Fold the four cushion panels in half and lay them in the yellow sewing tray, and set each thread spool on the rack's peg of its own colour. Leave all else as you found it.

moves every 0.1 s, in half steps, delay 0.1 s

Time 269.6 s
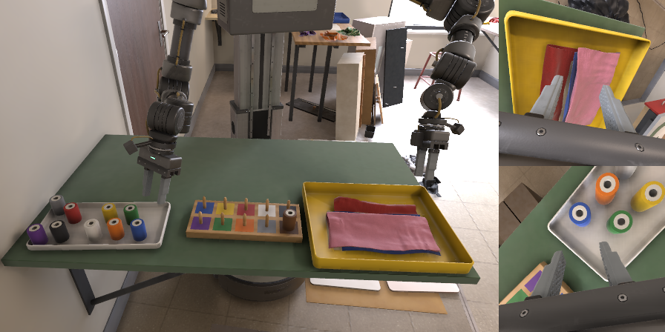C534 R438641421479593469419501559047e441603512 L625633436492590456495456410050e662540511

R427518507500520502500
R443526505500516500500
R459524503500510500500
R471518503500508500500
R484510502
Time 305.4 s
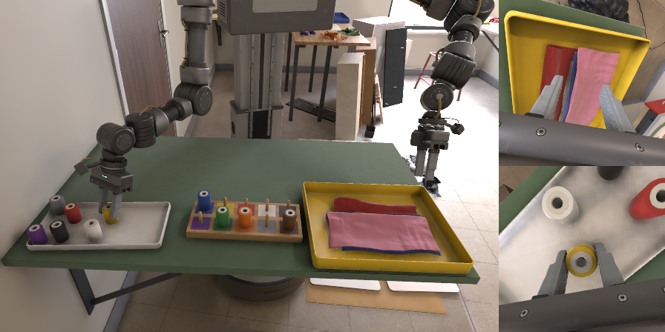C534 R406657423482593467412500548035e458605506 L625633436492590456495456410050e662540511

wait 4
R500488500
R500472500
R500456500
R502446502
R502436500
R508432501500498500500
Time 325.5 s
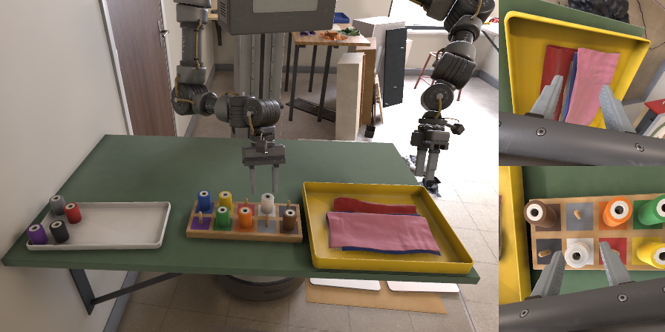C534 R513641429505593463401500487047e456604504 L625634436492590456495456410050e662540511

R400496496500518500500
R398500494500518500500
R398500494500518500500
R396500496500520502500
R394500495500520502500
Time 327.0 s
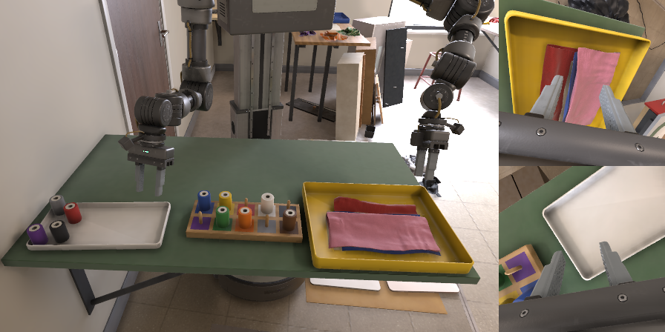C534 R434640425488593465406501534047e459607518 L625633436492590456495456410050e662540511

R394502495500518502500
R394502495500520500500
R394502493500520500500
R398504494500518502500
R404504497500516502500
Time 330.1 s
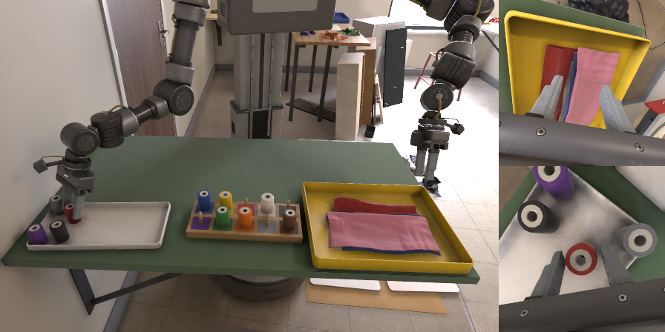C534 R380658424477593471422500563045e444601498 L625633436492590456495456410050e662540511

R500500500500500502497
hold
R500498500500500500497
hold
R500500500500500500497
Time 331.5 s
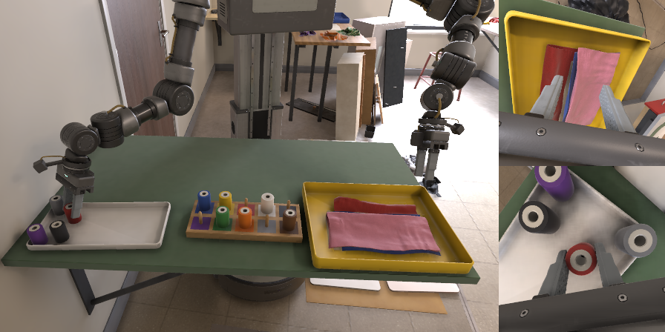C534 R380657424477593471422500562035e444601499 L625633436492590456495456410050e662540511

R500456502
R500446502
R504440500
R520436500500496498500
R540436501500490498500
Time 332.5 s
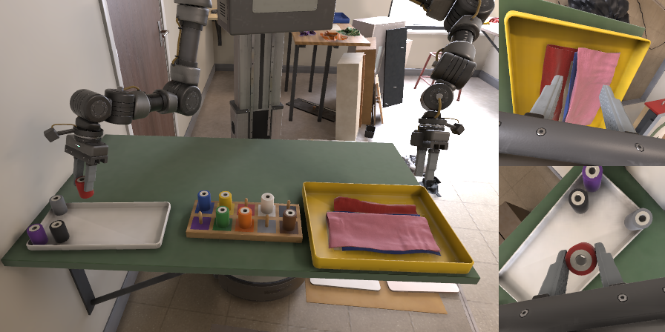C534 R394635425480593469417500555035e450604504 L625633436492590456495456410050e662540511

R588502505500484500500
R592500505500486498500
R594500505500486498500
R596500503500484500500
R596500505500484500500
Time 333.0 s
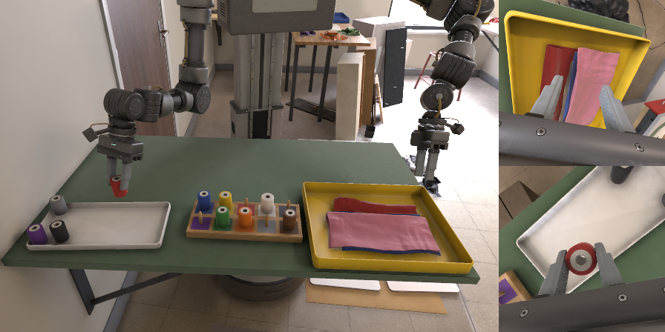C534 R419635426484593466409500543035e457606513 L625633436492590456495456410050e662540511

R596500505500486498500
R598500506500486498500
R600500504500484500500
R600500504500484500500
R598500504500484498500
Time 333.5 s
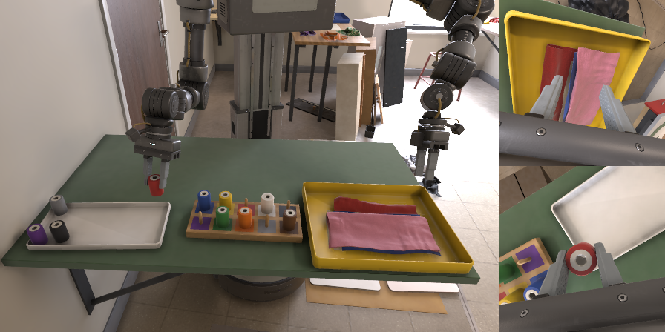C534 R443635427488593465405500530035e455607521 L625633436492590456495456410050e662540511

R600500504500484498500
R598498504500486500500
R598498504500486500500
R596500503500484498500
R596500503500484498500
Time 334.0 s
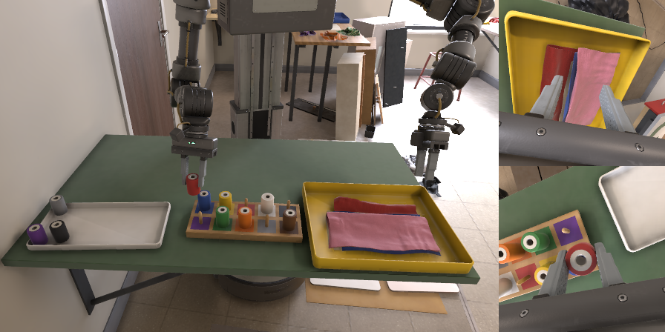C534 R466635428492593464402499519035e449606519 L625633436492590456495456410050e662540511

R592498505498486498500
R588498505498486500500
R576500503500486500500
R566502502500488500500
R554508502500490498500
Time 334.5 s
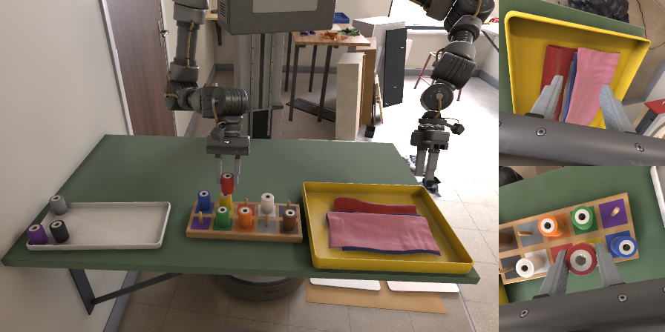C534 R491635430498593463400499505035e448605511 L625633436492590456495456410050e662540511

R544514501500492498500
R534516502500494498500
R524512501500496500500
R514508502
R504502500500498500500
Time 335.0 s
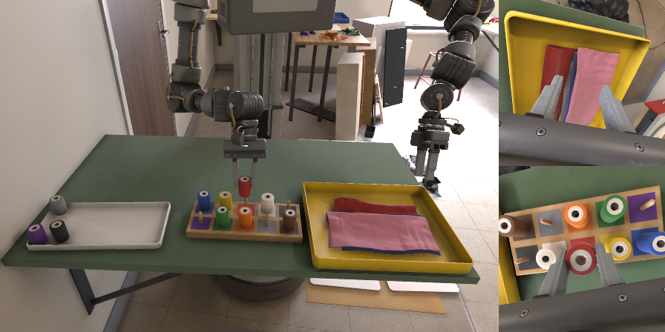C534 R501638430500593463400500499035e451605507 L625633436492590456495456410050e662540511

hold
hold
hold
R500500500
R500504500
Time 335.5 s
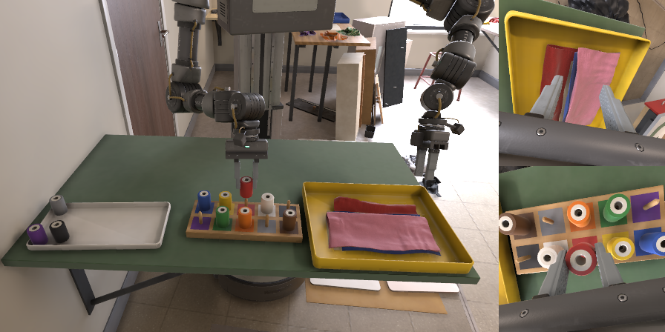C534 R502638430501593463400500498035e451605507 L625633436492590456495456410050e662540511

R500508500
R500510502
R500512502
R500512502
R500512500
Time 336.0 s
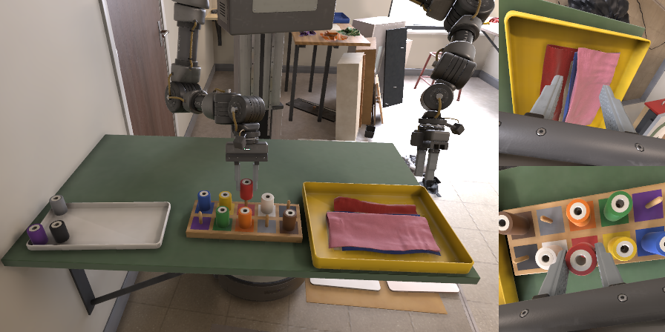C534 R502641430501593463400500498035e451605507 L625633436492590456495456410050e662540511

R500512500
R500512500
R500512500
R500512500
R500510500
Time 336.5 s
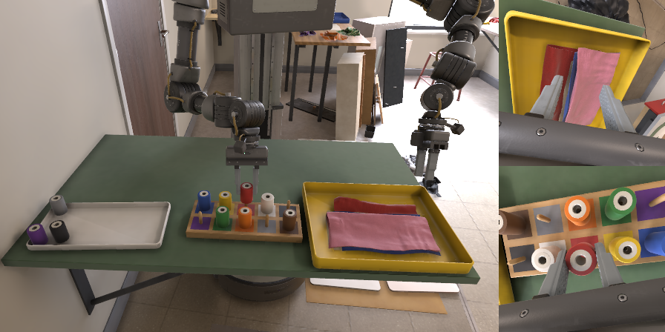C534 R502644430501593463400500498035e450605507 L625633436492590456495456410050e662540511

R498512502
R500512502
R500512502
R500510500
R500512500
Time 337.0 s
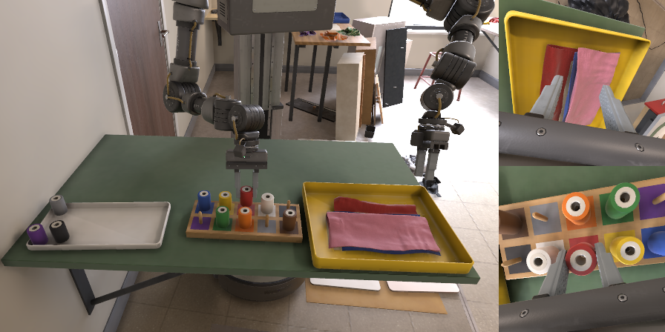C534 R502647431501593463400500498035e449605508 L625633436492590456495456410050e662540511

R500512500
R500512500
R500512500
R500512500
R500510500
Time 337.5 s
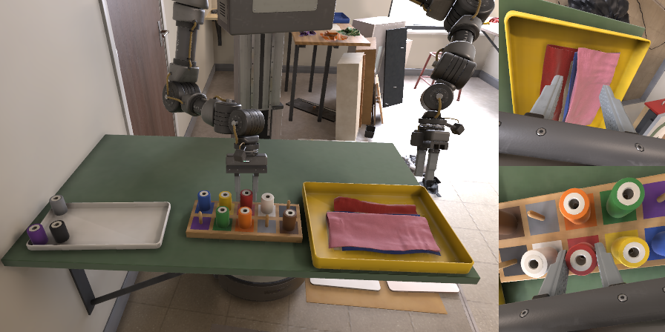C534 R502650430501593463400500498035e449604508 L625633436492590456495456410050e662540511

R500510500
R500510500
R500508500
hold
hold
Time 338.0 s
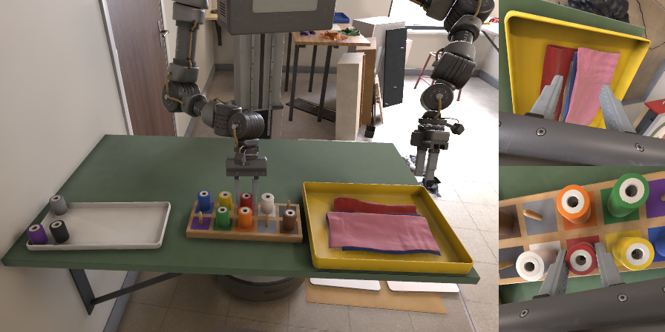C534 R502652430501593463400500498035e448604508 L625633436492590456495456410050e662540511

R500502502500500500512
hold
hold
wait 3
R500486500
R500472500
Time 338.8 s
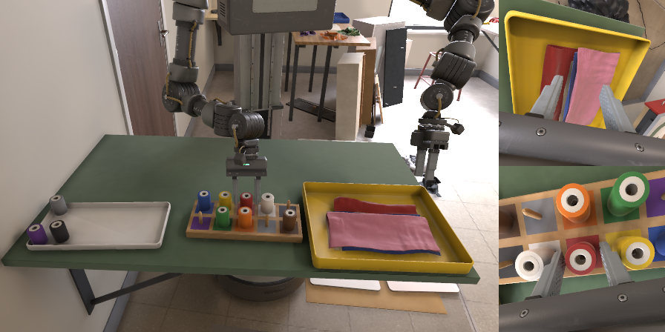C534 R502653431501593463400500498047e448604508 L625633436492590456495456410050e662540511

R500458500
R496452500
R476450495500506500500
R453456490500512500500
R427470485500516500500
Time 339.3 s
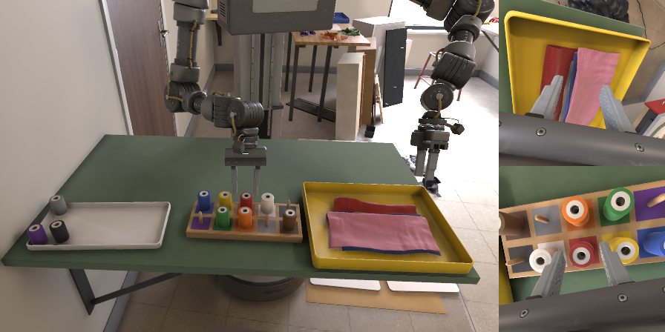C534 R501643430500593463400500499047e450605508 L625633436492590456495456410050e662540511

R410486481500518500500
R402496480500520500500
R402500480500520500500
R400500480500520502500
R400502480500520502500
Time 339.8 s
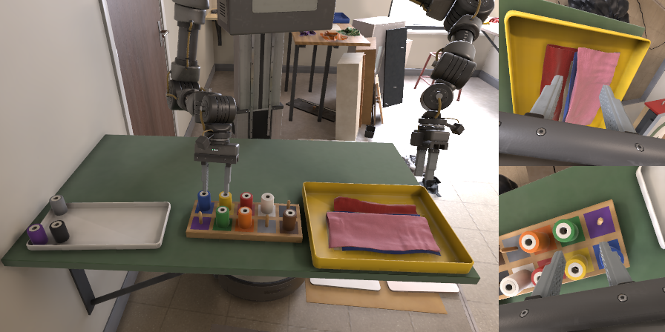C534 R479639426495593463401501515047e449606514 L625633436492590456495456410050e662540511

R398500478500520502500
R396502477500520500500
R394500477498520500500
R396502479500520502500
R396500479500520502500
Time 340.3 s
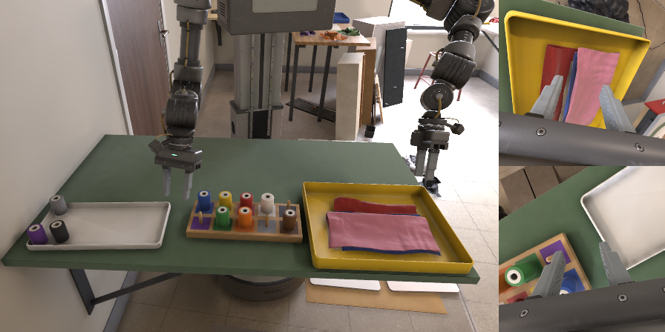C534 R453639420489593465405501532047e452606515 L625633436492590456495456410050e662540511

R392500477500520502500
R394502479500520500500
R394502479500520502500
R396504479500520502500
R396504479500520502500
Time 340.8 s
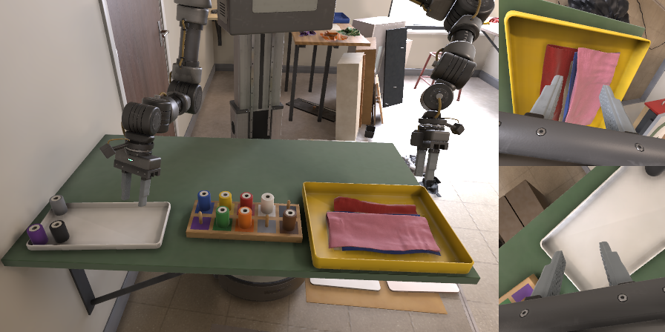C534 R426640415483593467412500547047e450605508 L625633436492590456495456410050e662540511

R396502479500520500500
R398504480500520500500
R402504480500520500500e456478463
R405504483500520502500
R413506486500518502500
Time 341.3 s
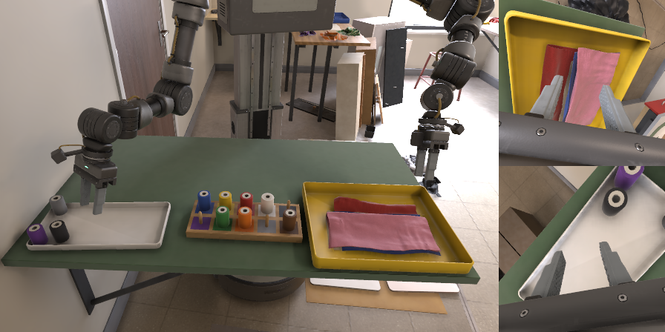C534 R401641410477593471421500562047e442600497 L625633436492590456495456410050e662540511

R425510487498516500500
R439518489498512500500
R451522490500510500500
R463522493500508502500
R474516495500506500500
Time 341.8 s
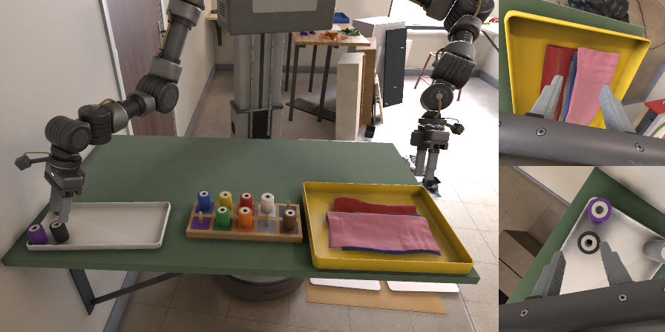C534 R383645407474593474430500571047e433595490 L625633436492590456495456410050e662540511

R486510498
hold
hold
hold
hold
R500508500500500502500
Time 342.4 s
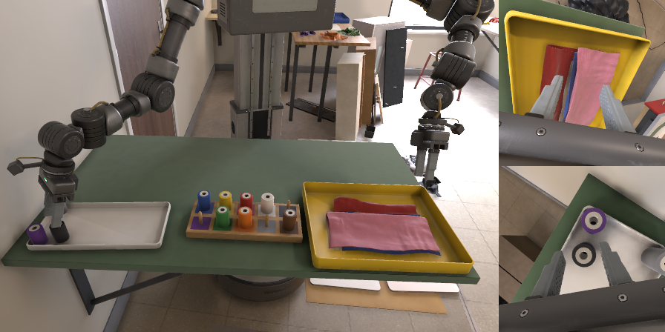C534 R379647406473593475432500573047e432593488 L625633436492590456495456410050e662540511

R500516500
R500524500
R500530502
R500532500
R500530500
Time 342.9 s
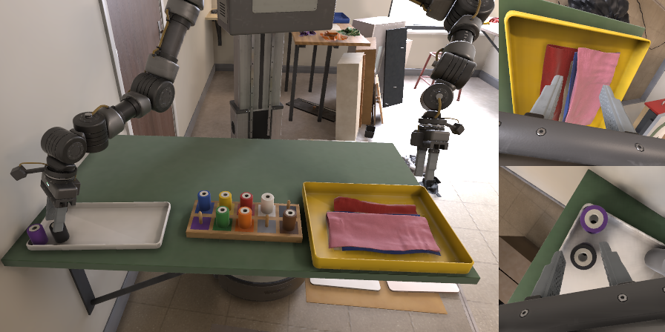C534 R379651406472593475432500573047e432593488 L625633436492590456495456410050e662540511

R500526500
R500522500
hold
hold
hold
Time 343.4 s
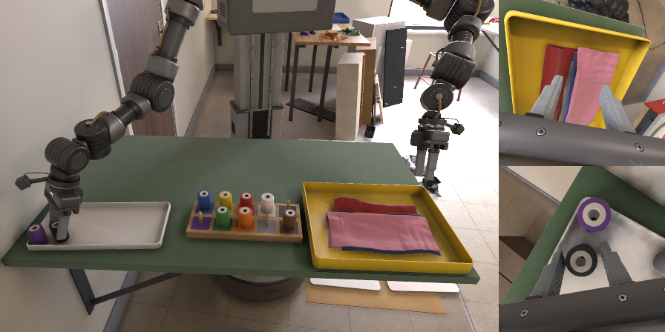C534 R379658406472593475432500573047e432592487 L625633436492590456495456410050e662540511

hold
R500500502500500500497
hold
R500500500
R500500500500500500497
hold
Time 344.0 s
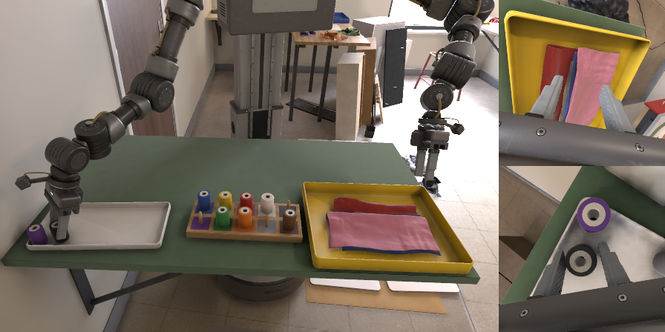C534 R379658406472593475432500573044e432593487 L625633436492590456495456410050e662540511

R500500500500500500497
hold
R500500500500500500497
hold
R500500500500500500497
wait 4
R500488500
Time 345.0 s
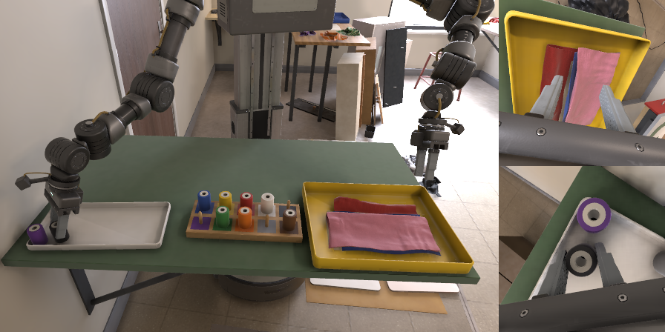C534 R379658406472593475432500573035e431592487 L625633436492590456495456410050e662540511

R500476500
R500466500
R500460500
R500452500
R502448500500498500500
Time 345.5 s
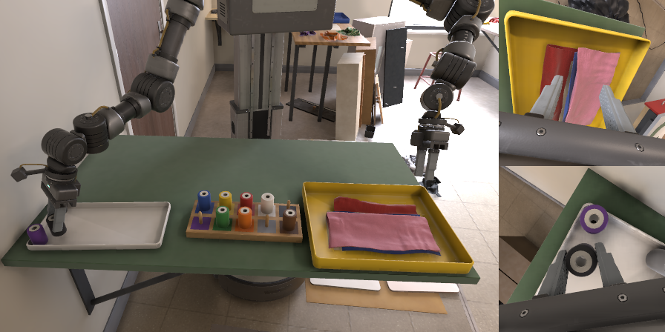C534 R379650406472593474432500573035e432593488 L625633436492590456495456410050e662540511

R510444501500492500500
R522442503500486500500
R545450507500478500500
R565462510500474500500
R579478512500472500500
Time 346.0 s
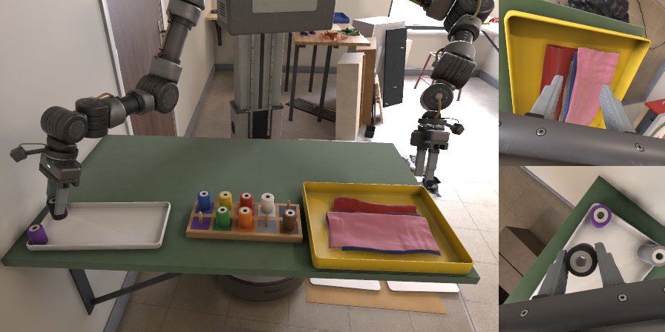C534 R385637407475593471424500565035e434595490 L625633436492590456495456410050e662540511

R581492512500474500500
R581500512500476500500
R583502512500476500500
R587500512500476500500
R591500515502476500500
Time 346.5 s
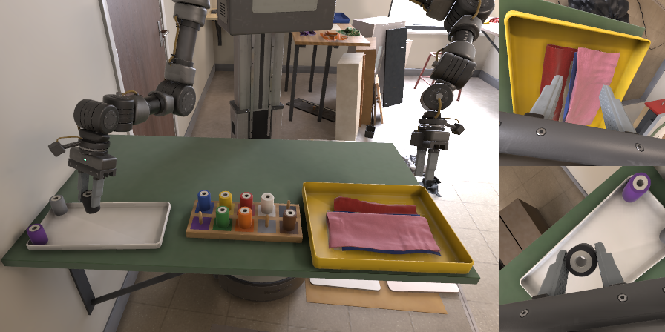C534 R404635409481592467412500548035e446601496 L625633436492590456495456410050e662540511

R591500513502476500500
R593500513500476498500
R595502513500476498500
R597502514500476500500
R597500516500476500500
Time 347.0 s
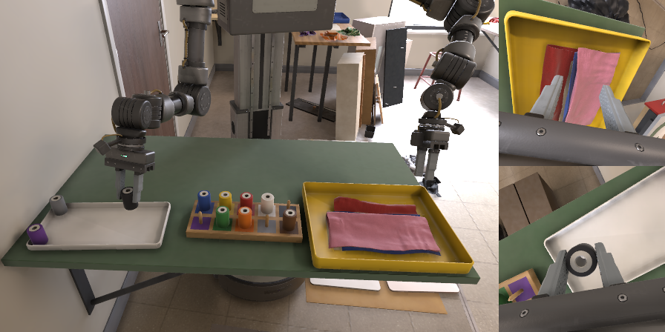C534 R430636413489593464404499527035e458605503 L625633436492590456495456410050e662540511

R599500516500476498500
R601500516500476498500
R601500514500476500500
R601500514500476500500
R603502516500474500500
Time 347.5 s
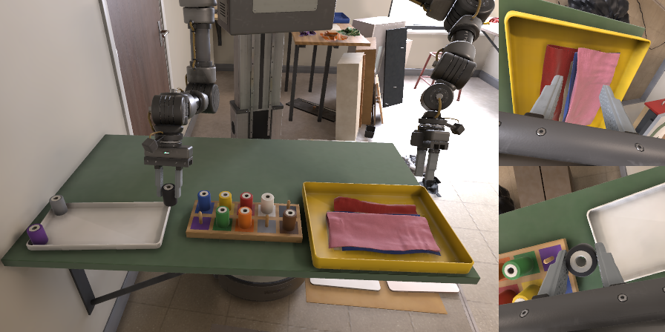C534 R455636417497593463400499506035e465606511 L625633436492590456495456410050e662540511

R603500514500474498500
R603500516500476498500
R603500514500476500500
R603500516500476500500
R599500514500476500500
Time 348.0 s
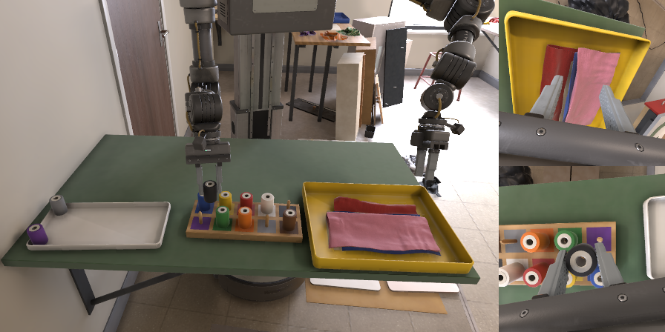C534 R481636421505593463401499484035e468607515 L625633436492590456495456410050e662540511

R599500516500476498500
R599500514500474498500
R599500516500476498500
R595500515500476500500
R589500515500476500500
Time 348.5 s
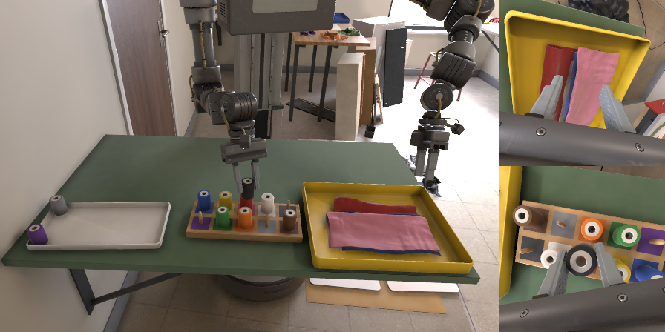C534 R506636425513593465407499464035e470607513 L625633436492590456495456410050e662540511

R579498512500478498500
R575498511500480498500
R565502512500482500500
R555504509500482500500
R543510507500484500500
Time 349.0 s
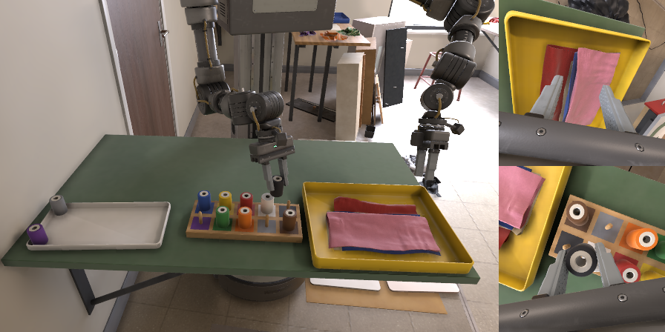C534 R525636428519593468414499448035e475605509 L625633436492590456495456410050e662540511

R537514507500486498500
R528514505500488500500
R520512504500492500500
R512506501500496500500
R504502500
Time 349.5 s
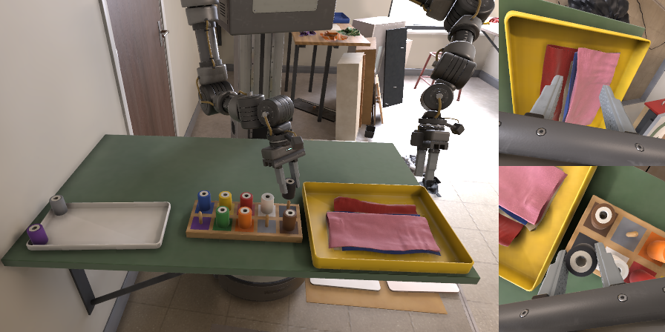C534 R532639429522593470420499440035e477605507 L625633436492590456495456410050e662540511

hold
hold
R500502502
R498504500
R498508498
R498510498
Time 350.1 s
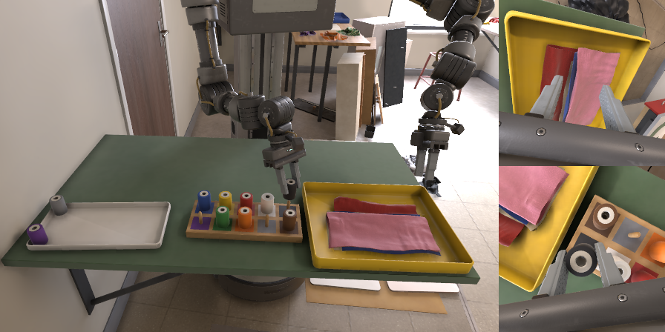C534 R533640429522593470420499440035e477605507 L625633436492590456495456410050e662540511

R500512500
R500512500
R500512500
R500510500
R500510500
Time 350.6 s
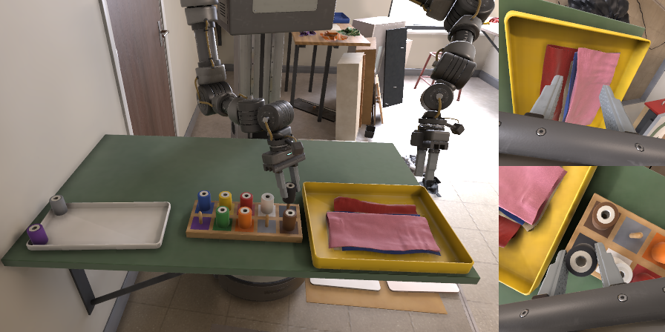C534 R533643429522593470420499440035e476605506 L625633436492590456495456410050e662540511

R500512500
R500512500
R500512502
R498512502
R498512500e491500495
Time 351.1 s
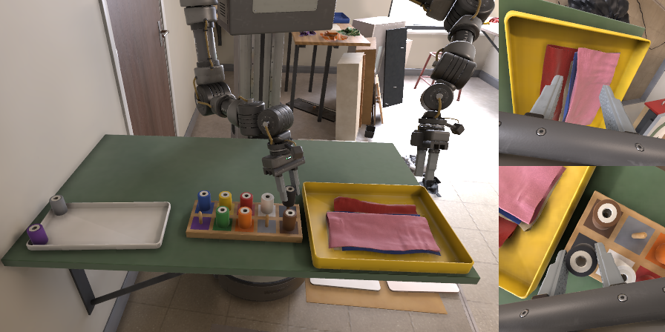C534 R533646429522593470420499439035e474605506 L625633436492590456495456410050e662540511

R498512500e493500493
R500512500e495500495
R500512502e496500498
R500512502e494498497
R500510502e494500497
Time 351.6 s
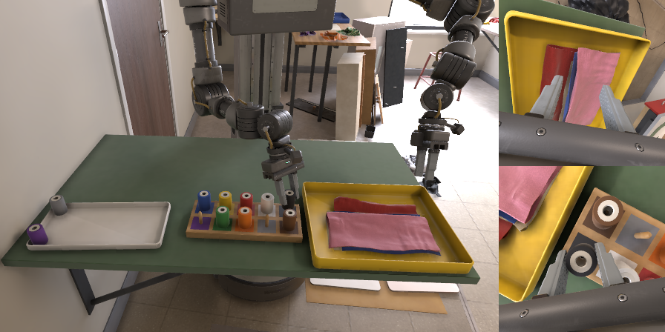C534 R533649429522593470420499440035e472605505 L625633436492590456495456410050e662540511

R500510500e496500498
R498512500e496500498
R500512500
R500512502
R500508502
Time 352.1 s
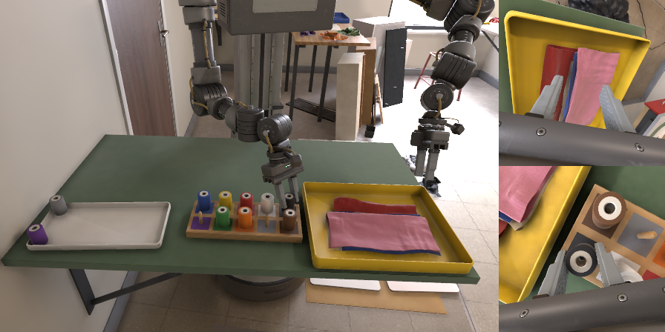C534 R533652429522593470420499440035e471605504 L625633436492590456495456410050e662540511

hold
hold
R500502500500500500512
hold
hold
hold
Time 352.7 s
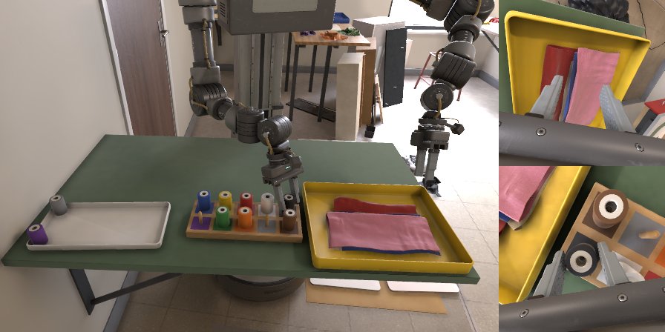C534 R533653429522593470420499439047e470605504 L625633436492590456495456410050e662540511

hold
hold
R500486500
R500472500
R500460500
R496454502
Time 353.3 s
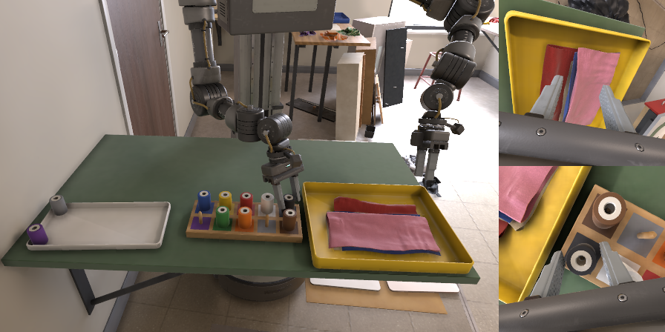C534 R533650429522593470420499440047e471605505 L625633436492590456495456410050e662540511

R480454502502508500500
R460458501502518500500
R434470498500528500500
R416484498500532500500
R403496500500536500500
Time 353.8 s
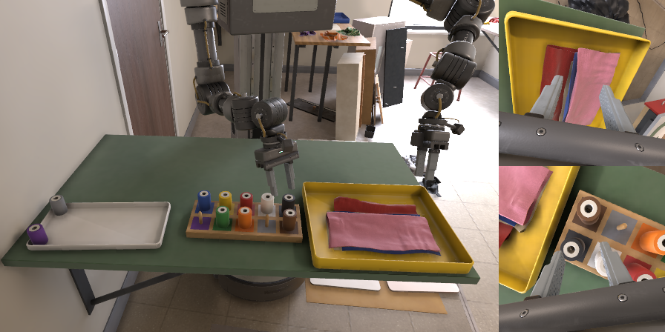C534 R525640429519593468414500448047e473606509 L625633436492590456495456410050e662540511

R399498500500538500500
R397500500500538500500
R397500500500540500500
R395500500500540500500
R397500500500538502500
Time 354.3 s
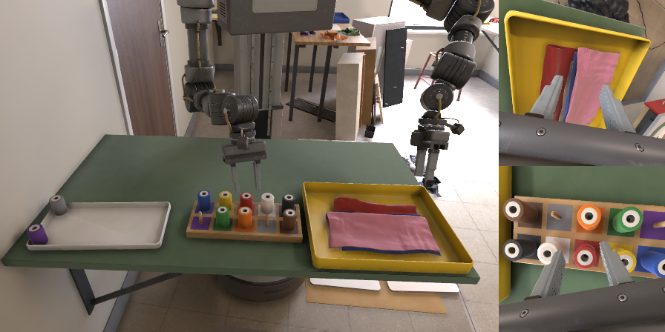C534 R500639429508593464402500479047e461607516 L625633436492590456495456410050e662540511

R395502502500538502500
R395502502500540500500
R393502503500540500500
R393500501500540502500
R393500501500540502500
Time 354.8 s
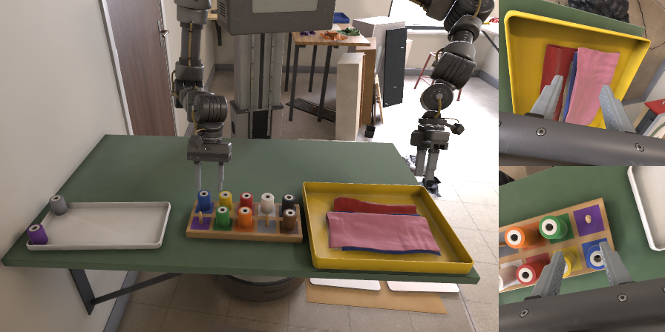C534 R474640429496593463401501513047e451607521 L625633436492590456495456410050e662540511

R393500501500540500500
R391502503500540500500
R393502503500540500500
R393502503500540502500
R393502503500538502500
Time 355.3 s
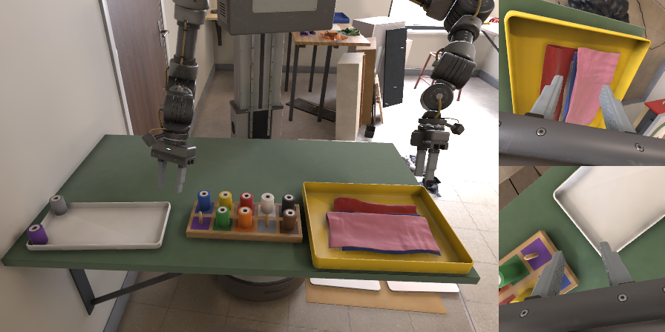C534 R446640430483593467411501546047e445606523 L625633436492590456495456410050e662540511

R393502503500538502500
R391502503500540500500
R391502505500540500500
R393502505500540502500
R393502505502540502500
